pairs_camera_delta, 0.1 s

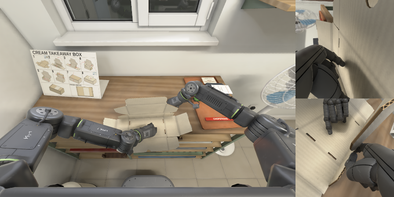R 146 81 680, 11 62 78, -99 14 2, 0, tips 22 71 72, 12 112 89, 5 37 62, -8 34 55, -18 33 50. L 7 171 657, 0 -12 99, -100 1 1, 53, tips 14 7 103, 14 -80 106, 5 -36 62, -8 -33 55, -18 -33 50. Base. Head 0 52. Camera 1404, 0 -62 -78

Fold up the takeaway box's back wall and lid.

R: position x=+7 y=-25 z=+34 rotation rx=+0.0 ry=-4.0 rz=+4.5 thumb thumb_x=-1 thumb_y=+0 thumb_z=+0 index index_x=+15 index_y=+10 index_z=-10 middle middle_x=+0 middle_y=+0 middle_z=+0 little little_x=+0 little_y=+0 little_z=+0 | L: position x=-1 y=+2 z=+4 rotation rx=-0.4 ry=-0.6 rz=+0.3 grip=-1 thumb thumb_x=+4 thumb_y=+0 thumb_z=+0 index index_x=+4 index_y=+0 index_z=+0 middle middle_x=+0 middle_y=+0 middle_z=+0 ring ring_x=+0 ring_y=+0 ring_z=+0 little little_x=+0 little_y=+0 little_z=+0 | base forward=+0 left=+0 turn_left=+0.0
